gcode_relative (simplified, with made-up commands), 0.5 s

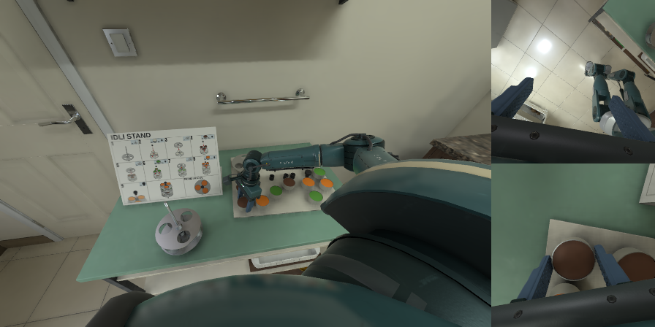R 428 -266 38, 1 17 -98, 100 -9 0, 60. L 277 401 502, 0 0 -100, 0 -100 0, 110. Base. Head -34 41. Camera 99 -47 598, 62 -42 -66, -56 -83 0

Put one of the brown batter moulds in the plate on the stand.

T1 G91 G1 X-0.3 Y-0.2 Z7.8 A0.0 B0.0 C0.0 S43.7
